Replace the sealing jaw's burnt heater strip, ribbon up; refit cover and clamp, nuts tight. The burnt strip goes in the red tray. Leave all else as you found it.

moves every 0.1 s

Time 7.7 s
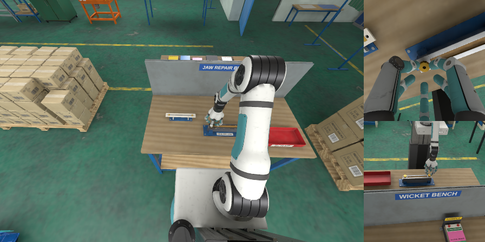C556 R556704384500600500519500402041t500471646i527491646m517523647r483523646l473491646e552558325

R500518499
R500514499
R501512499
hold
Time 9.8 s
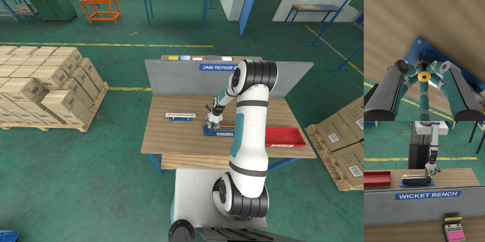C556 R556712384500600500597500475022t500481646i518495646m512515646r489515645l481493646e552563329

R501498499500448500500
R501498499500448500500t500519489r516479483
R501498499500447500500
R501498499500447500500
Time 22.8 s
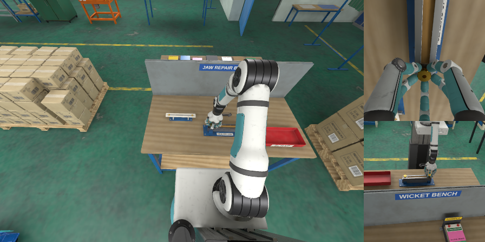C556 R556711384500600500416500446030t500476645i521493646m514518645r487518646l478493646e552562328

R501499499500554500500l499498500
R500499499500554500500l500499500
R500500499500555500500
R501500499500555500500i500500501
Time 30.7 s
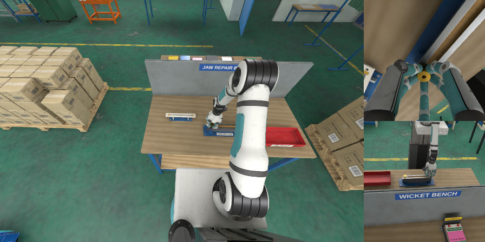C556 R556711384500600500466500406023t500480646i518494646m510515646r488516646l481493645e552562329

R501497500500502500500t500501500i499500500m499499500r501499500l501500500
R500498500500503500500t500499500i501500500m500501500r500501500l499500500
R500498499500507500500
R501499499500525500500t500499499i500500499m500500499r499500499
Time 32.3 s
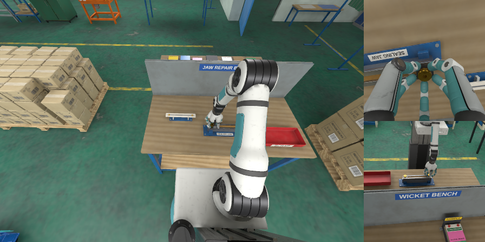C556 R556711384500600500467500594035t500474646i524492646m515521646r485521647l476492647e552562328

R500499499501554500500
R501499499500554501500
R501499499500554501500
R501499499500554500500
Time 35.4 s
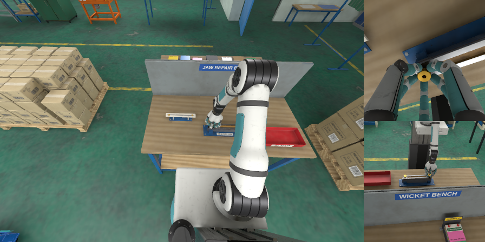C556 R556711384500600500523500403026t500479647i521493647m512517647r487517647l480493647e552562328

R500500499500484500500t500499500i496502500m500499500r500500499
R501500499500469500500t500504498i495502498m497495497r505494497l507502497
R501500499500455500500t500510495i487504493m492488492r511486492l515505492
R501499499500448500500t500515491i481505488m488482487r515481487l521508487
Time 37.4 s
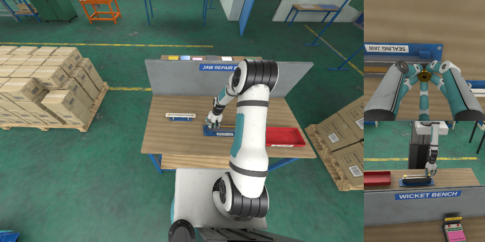C556 R556711384500600500433500574023t500481646i519494646m511516646r488516647l482494646e552562328

R501498499500446500500
R501498499500447500500
R501498499500447500500
R501498499500446500500
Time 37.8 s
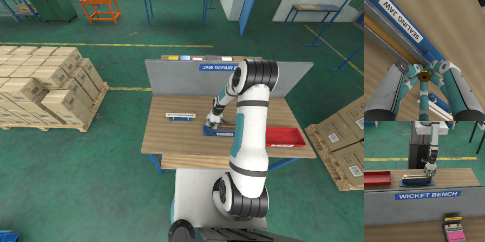C556 R556711384500600500400500505023t500481646i518494646m511516646r488516647l482494646e552562328

R501498499500446500500
R501498499500446500500
R501498499500447500500
R501498499500447500500
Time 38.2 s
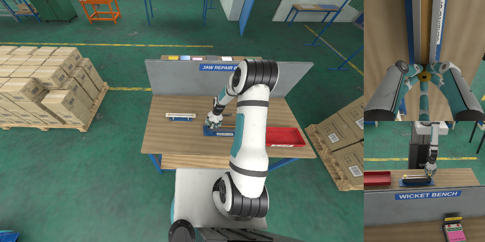C556 R556711384500600500426500433023t500481646i518494646m511516646r488516647l482494646e552562328

R501498499500446500500
R501498499500456500500
R501498499500477500500
hold
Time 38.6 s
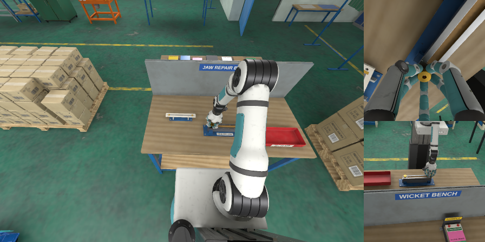C556 R556711384500600500467500406023t500481646i518494646m511516646r488516647l482494646e552562328

R501498499501499500500
Ri481508487r517483486l520507488
hold
R501498499500501500500t500509496i489505494m492490494r510490493l511504494
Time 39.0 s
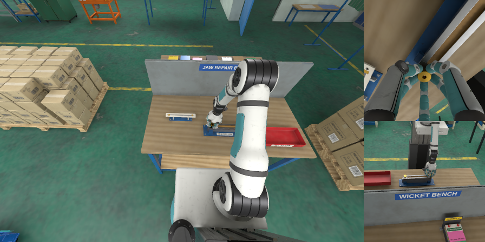C556 R556711384500600500467500405023t500481646i518494646m511516646r488516647l482494646e552562328

Rt500501500i499500500m499499500r501499500l501500500
R501498499500502500500t500499500i501500500m500501500r499500500l500499500
R501499499500504500500l500499500
R500499499500514500500t500499499i500500499m500500499r500500499l500500499
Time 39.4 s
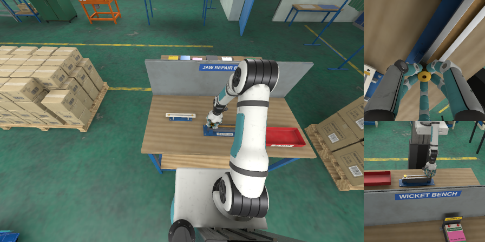C556 R556711384500600500462500407027t500479646i520493646m512517647r486517647l480494647e552562328

R500499499500532500500i501500499m500500499r500500499l500500499
R501499498500546500500t500496499i504499499m502503499r498503499l497499499
R501500498500552500500t500497500r498503500l496498499
R501499499500553500500i502500500m501503499
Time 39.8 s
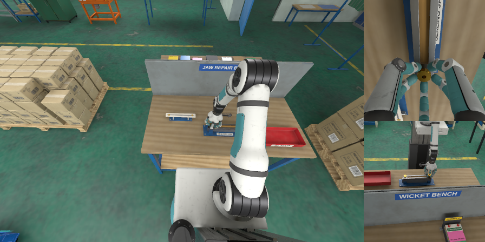C556 R556711384500600500413500451032t500476646i523492645m514520646r485519646l477493646e552562328

R500499499500553500500t500499501i501500501m501502501
R500499499500553500500t500499501m501501501r500501500l499500501
R500500499500553500500i501500501r500501500
R501499499500552500500t500499500l500500501
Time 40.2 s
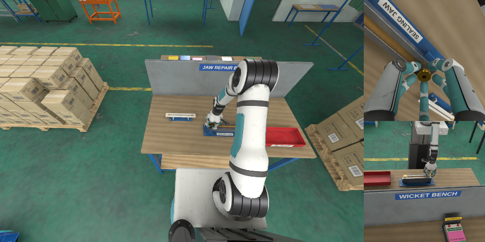C556 R556711384500600500403500526035t500475647i524492646m515521647r485520647l475492647e552562328

R501499499500552500500
R501499499500553500500
R501499499500553500500
R501499499500553500500
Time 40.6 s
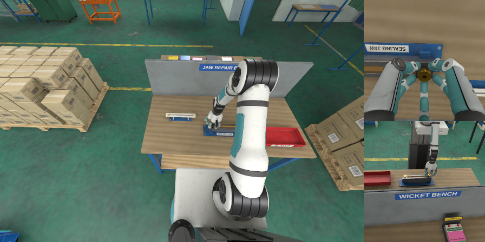C556 R556710384500600500449500586036t500474647i525492647m515521647r485521647l475492647e552562328

R501499499500553501500
R500499499500553501500
R500499499500552500500
R501499499500552500500
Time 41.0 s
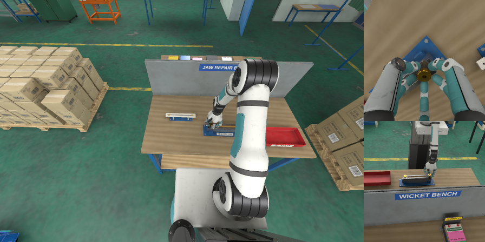C556 R556710384500600500523500597036t500474647i525492647m515521647r485521647l475492647e552562328

R501499499500553500500
R501499499500553500500
R500499499500552500500
R500500499500553500500
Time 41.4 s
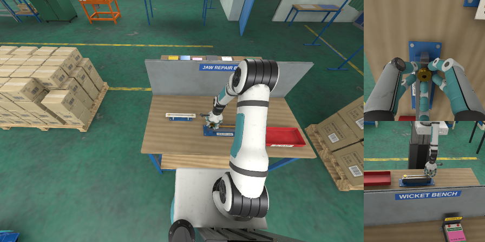C556 R556710384500600500584500554036t500474647i525492647m515521647r485521647l475492647e552562328

R501500499500543500500
R501499499500523500500
hold
hold
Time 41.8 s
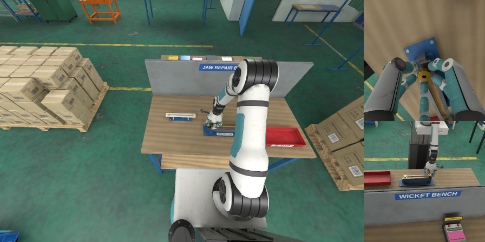C556 R556711384500600500597500526036t500474647i525492647m515521647r485521647l475492647e552562328

hold
R501499499501499500500t500503500i497501500m498497500r502498500l503501500
R501499499501498500500t500505500i495501500m497496500r503496500l505501500
R501499499500497500500m497496500r503496500l505502500
R500499499500496500500t500505500i495501500m497496500r503496500l505502500
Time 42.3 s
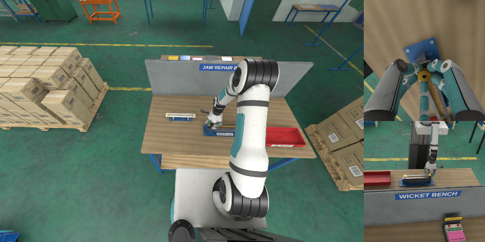C556 R556710384500600500596500528028t500478647i521493647m513518647r487518647l479493647e552562328

R500500499500492500500t500501499i498501499m499499499r501499499l502501499
R501499499500485500500t500506497i491503495m495492495r506492495l510503495
R501499499500469500500t500511494i483505490m490485490r511485490l518505490
R501499499500454500500t500515491i478506486m488482487r514482486l522507486
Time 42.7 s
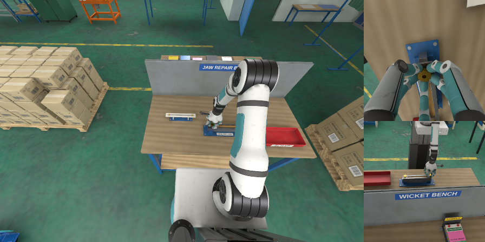C556 R556711384500600500586500551023t500480646i520494646m511516646r488516646l481494646e552562328

R501499499500447500500t500514492i479506487r513484487l521507487
R500498499500446500500m489484488r513484488
R500498499500446500500
R501498499500445500500
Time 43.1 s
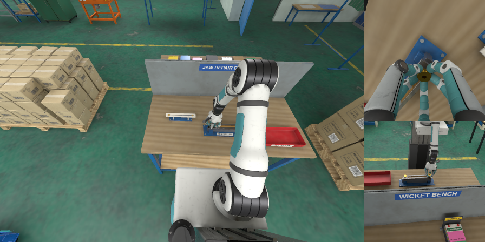C556 R556711384500600500525500597022t500481645i519494646m511515645r488515645l482494646e552562328

R501498499500445500500i479505488
R501498499500445500500
R501498499500445500500
R501498499500446500500
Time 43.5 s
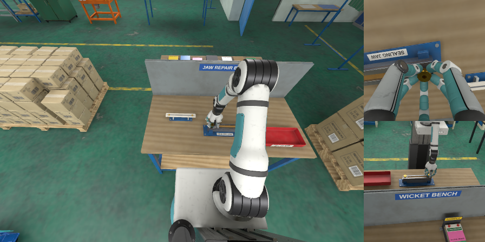C556 R556711384500600500447500585022t500481645i519494646m511515645r488515645l482494646e552562328

R501498499500446500500m488484489r514485489l520505488
R501498499500445500500
R501498499501445500500
R501498499501445501500
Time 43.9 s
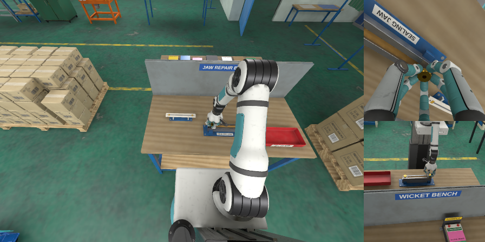C556 R556711384500600500402500521022t500481645i519494646m511515645r489515646l482494646e552562328

R501499498500446500500
R501499499500446500500
R501499499500445500500
R501499499500445500500
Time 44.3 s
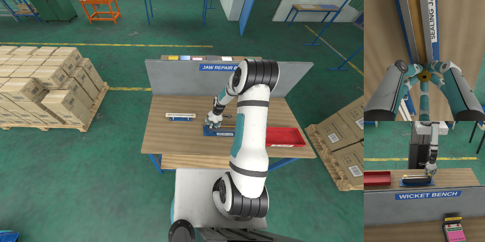C556 R556710384500600500417500445022t500481645i519494646m511515645r489515646l481494646e552562328

R501499499500445500500
R501498499500452500500
R501497499501472500500
R501496499
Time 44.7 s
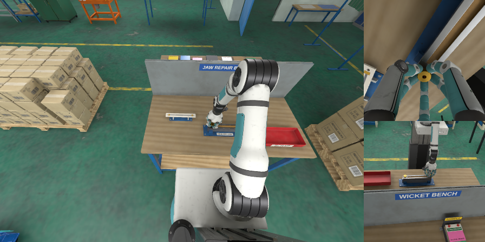C556 R556710384500600500467500406022t500481645i519494646m511515645r489515646l482494646e552562328

hold
R500498499
R500498499m488485489r514485488
Rl521504488
hold
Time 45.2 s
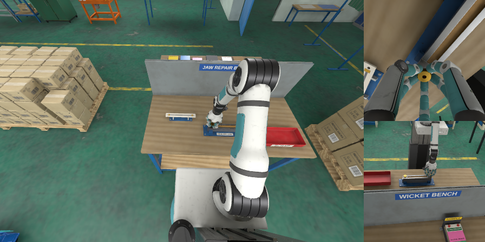C556 R556709384500600501467500406022t500481645i519494646m511515645r489515646l482494646e552561328

R501499499
R501495499t500511494i482504490m489488491r512488490l518503490
R501489499t500510495i484504491m490489492r511489491l516502491
R501486503500505500500t500509495i485504492m491490493r510490492l515502491
R501487508500513500500t500509496i485503492m491491494r510490493l515502492
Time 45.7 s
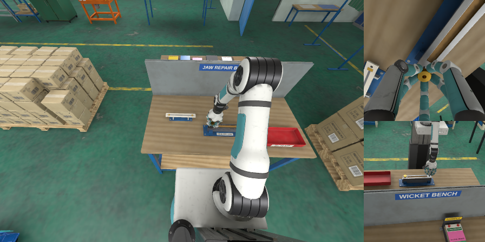C556 R556706384500600501465501406023t500480646i520494646m511515645r489516645l481494646e552559326

R502491516499524500500i486503493m492491494r510491494l514502493
R502495523500534500500t500508496r509491494
R502499529500543500500m492492494
R502499532500549500500r509492494l513502493
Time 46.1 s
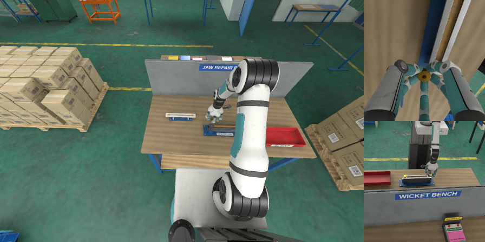C556 R556704394500600500426500433023t500480646i520493646m511516646r489516646l481494646e552562329

R503499534500551500500
R503499534501552500500m493492495
R502505530501552500500
R502513525500552500500i487503493
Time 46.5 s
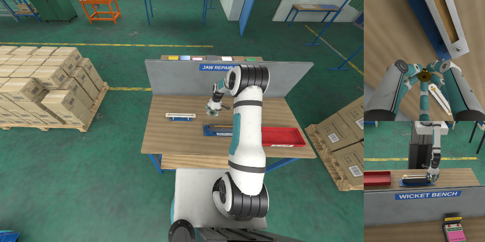C556 R557705408500600500400500502023t500480646i520493646m511516646r489516646l481494646e552571334

R502524517500551500500
R501532508501550500500
R501534502501544500500
R501531500501537500500
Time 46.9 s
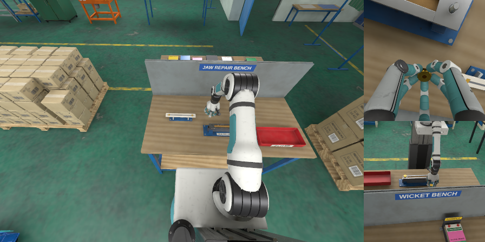C556 R557717413500600500425500567023t500480646i520493646m512516646r489516646l481494646e552583340

R501524499501528500500
R500517498500519500500
R500513499500510500500
R501513499501504500500
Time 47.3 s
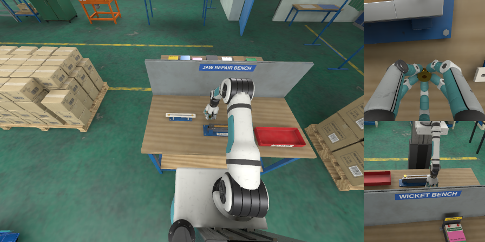C556 R557726413500600500449500586023t500480646i520493646m512516646r489516646l481494646e552590343

R501512498
R501510499
R500506499
R500502499
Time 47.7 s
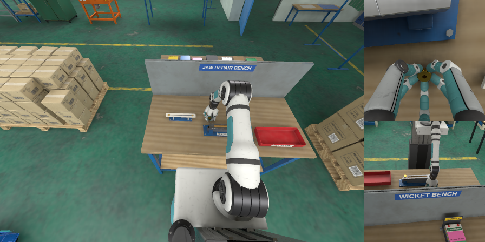C556 R557731413500600500450500587023t500480646i520493646m512516646r489516646l481494646e552593343

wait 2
Rt500505497i491502496m495495497r506495496l508501496
Rt500501499i498501499m499499499r501499499l502500499
Rt500499500i501500500m500501500r500501500l499500500
R501499499
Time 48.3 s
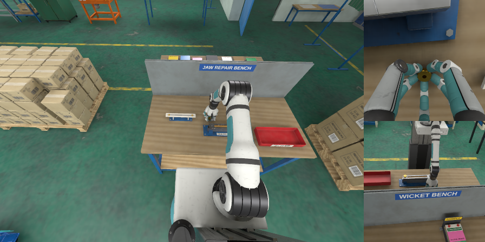C556 R557731413500600501450500586025t500479646i521493646m512517646r488517646l480494646e552593344

Rt500499500m500501500r500501500
Rt500499500i501499500m501501500r500501500l499499500
Rt500496500i503498500m502503500r498503500l497498500
Rt500494500i507498500m504505500r496505500l493497500
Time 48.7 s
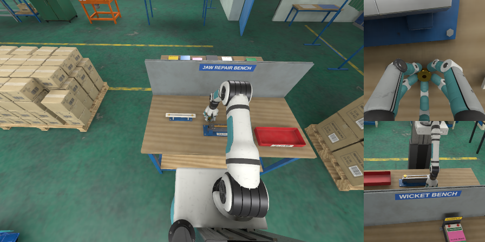C556 R557731413500600501450500586029t500477646i522492646m513518646r487518646l479493646e552593344

Ri505499500r496505500l494498500
hold
R501497499t500498500m501502500
R501490499
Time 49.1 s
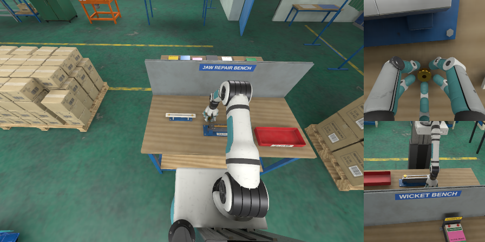C556 R557731413500600501450500586040t500472646i527491646m516522646r483523646l473491646e552593343

R501484499
R500483499500502501500
R500485499499506501500
R501485499499514500500
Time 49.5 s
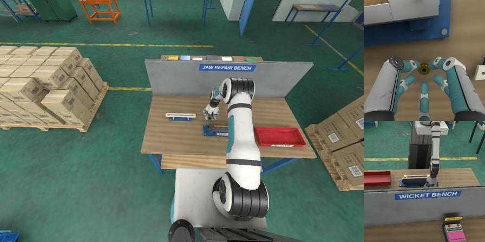C556 R557725413500600500453500588041t500471646i527491646m517523646r483523646l473491646e552588342

R501483499500524500500
R500477499500535500500
R501473499500543500500
R502471498500549500500
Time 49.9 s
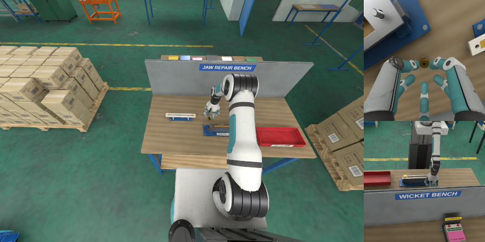C556 R557716413500600500499500600041t500471646i527491646m516523646r483523646l473491646e552582340

R505471496500552500500
R510474494500553500500
R516478491500553500500
R521482488500553501500
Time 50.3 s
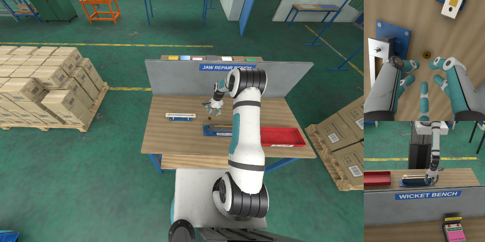C556 R561705411500600500569499573041t500471646i527491646m516523646r483523646l473491646e554573336

R524484486500554501500
R528487484500554500500
R531490482499553500500
R534492480499553500500
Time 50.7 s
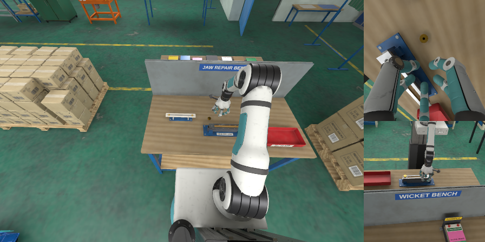C556 R572700405500600500600500502041t500471646i527491646m516523646r483523646l473491646e559567331

R537494479500553500500
R539496477500553500500
R541497476500553500500
R542498475500553500500
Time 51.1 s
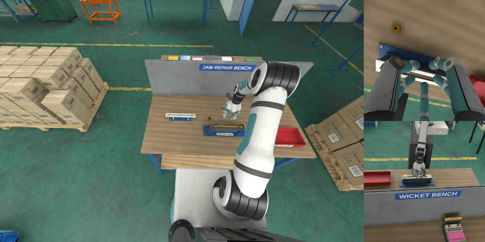C556 R588698396499600500572501431041t500471646i527491646m516523646r483523646l473491646e567563326

R542499475500552500500
R540499477499549500500
R537499480499544499500
R530499483500536499500
